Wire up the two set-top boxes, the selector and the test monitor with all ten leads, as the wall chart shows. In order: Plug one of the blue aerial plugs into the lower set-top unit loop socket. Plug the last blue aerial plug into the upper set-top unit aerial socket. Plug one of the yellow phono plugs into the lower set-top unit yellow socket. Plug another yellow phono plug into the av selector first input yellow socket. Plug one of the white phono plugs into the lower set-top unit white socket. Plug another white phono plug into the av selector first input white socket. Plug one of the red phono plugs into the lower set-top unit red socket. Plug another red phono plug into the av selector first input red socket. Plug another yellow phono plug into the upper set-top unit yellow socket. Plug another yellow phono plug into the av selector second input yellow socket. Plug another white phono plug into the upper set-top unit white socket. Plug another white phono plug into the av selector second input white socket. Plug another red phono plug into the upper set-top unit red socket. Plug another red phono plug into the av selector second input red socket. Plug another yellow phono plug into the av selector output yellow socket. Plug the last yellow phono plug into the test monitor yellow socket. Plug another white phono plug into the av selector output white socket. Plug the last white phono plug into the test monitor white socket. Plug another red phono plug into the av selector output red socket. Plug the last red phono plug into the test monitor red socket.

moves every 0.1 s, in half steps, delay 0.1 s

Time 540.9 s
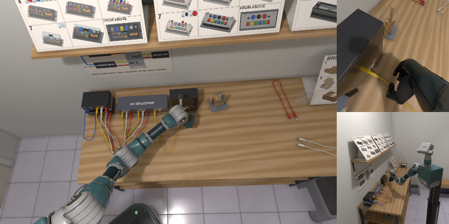C565 R491802376459588525591542501011t517528607i517565608m506543574r490540566l479539559e423756311

R485496481502488496500t500494500i500506500
R471494464502474490500t499489501i499511500
R452492444504460486500t498486504i498515505
R441490432507448483500t497485511i498516513
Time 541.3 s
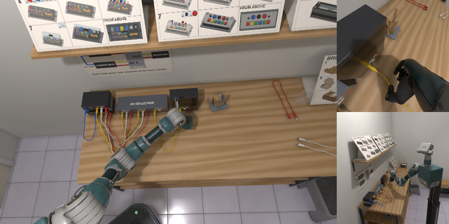C565 R486801370461590519592536517026t516518608i516576609m506543574r490540566l479539559e417762305

R436492423508442482500t499485515i499514516
R436492423511442482500t501486512i500512510
R436494423512442484500t503491506i500506504
R436494423514442485500t500496502i500503501
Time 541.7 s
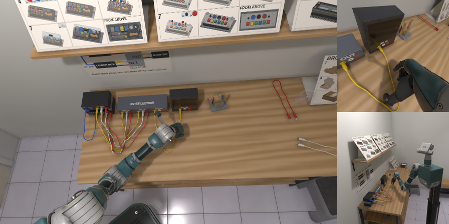C565 R473799354469594510580521556053t516500624i515594625m506543574r490540566l479539559e406772286

R435492421516442485500
R436492423518442487500e498528378
R446494430516448491500e525524370
R455496441514458495500e542514376
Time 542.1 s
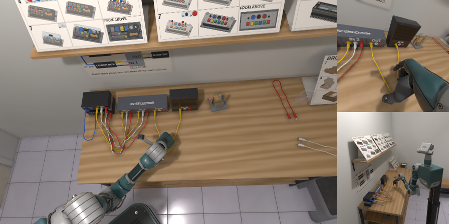C565 R460797339476597509552505585054t515500625i515595625m506543574r490540566l479539559e405779260

R467498457510470499500e542504403
R476498470507480499500e536498430
R487498485504488502500e523498463
R495500494501496501500e511498488
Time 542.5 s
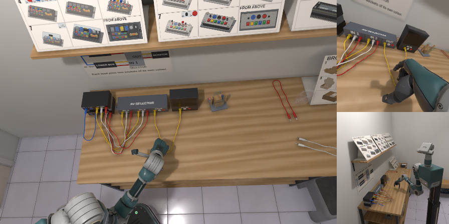C565 R454796332476597510537500593054t515500624i515595625m506543574r490540566l479539559e411779244

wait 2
R499500499
hold
R499500499
R497502500
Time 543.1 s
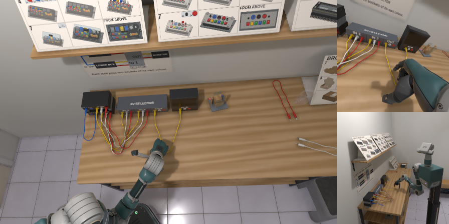C565 R454797332476597510537500593054t515500624i515595625m506543574r490540566l479539559e411779244

hold
R499500499
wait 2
B499499500
B497496500
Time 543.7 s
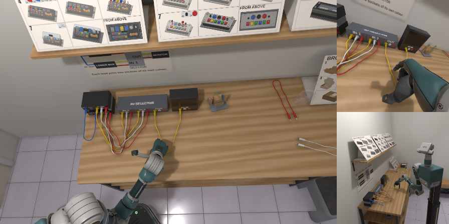C565 R454797332476597510537500593054t515500624i515595625m506543574r490540566l479539559e411779244

B494492500
B490487500
B486483500
B482478500
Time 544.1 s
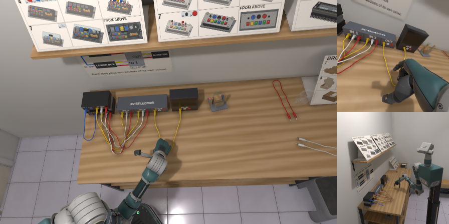C565 R460797333476597510537500593054t515500624i515595625m506543574r490540566l479539559e418779244

B479474500
B476471500
B474467499
B471464499
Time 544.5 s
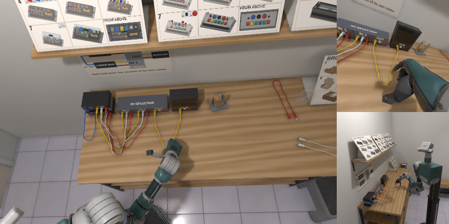C565 R476797332476597510537500593054t515500624i515595625m506543574r490540566l479539559e433779244

B468460500
B465457500
B463454500
B461452499
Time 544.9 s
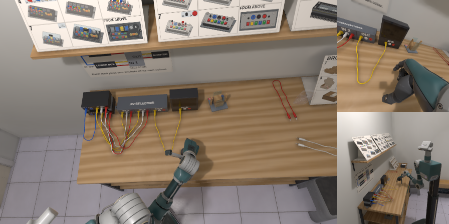C565 R499797332476597510537500593054t515500624i515595625m506543574r490540566l479539559e456779243

B460450500
B458448500
B456446500
B455445499
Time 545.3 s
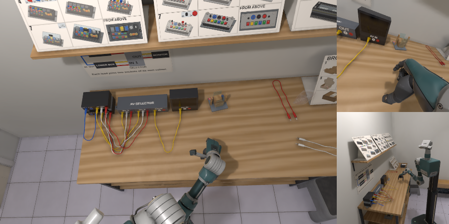C565 R527797331476597510537500593054t515500624i515595625m506543574r490540566l479539559e484779243

B455444499
B455443499
B454443500
B454443500
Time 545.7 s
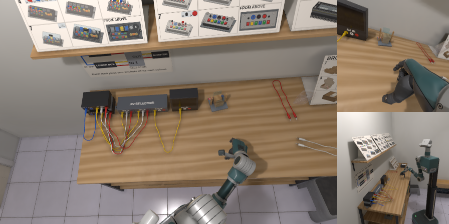C565 R559797331476597510537500593054t515500624i515595625m506543574r490540566l479539559e515779242

B454443500
B455444499
B456445500
B457447500
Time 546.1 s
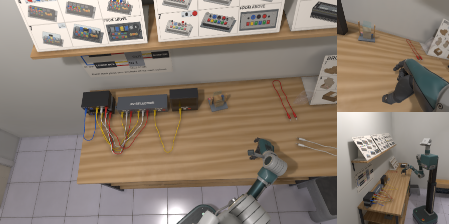C565 R589797330476597510537500593054t515500624i515595625m506543574r490540566l479539559e546779242

B459449500
B460451499
B462453499
B464455500
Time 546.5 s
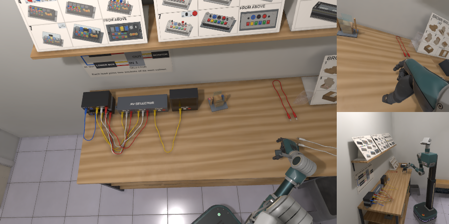C565 R617797330476597510538500593054t515500624i515595625m506543574r490540566l479539559e573779241

B467458500
B469462500
B472466499
B475469500
